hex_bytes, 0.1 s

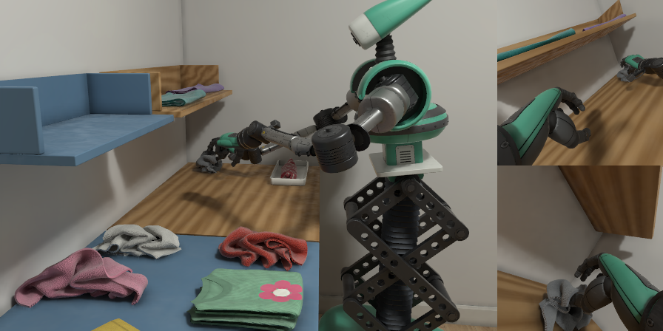R -155 424 1999, -64 56 53, -42 -83 37, 30, tips 15 24 124, 24 69 126, 6 69 125, -10 40 66, -21 39 60. L -69 345 1536, -21 86 47, 71 46 -53, 35, tips 15 -22 124, 23 -72 126, 6 -72 125, -9 -40 66, -22 -39 60. Base. Camera 511, 0 23 97, 100 0 0

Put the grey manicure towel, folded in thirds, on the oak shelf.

8157F77EF7FC7A082FAF6800800800800800800800800800800800800800800800800800800800800800A0E800800800800800800800800800800800800800800800800800800
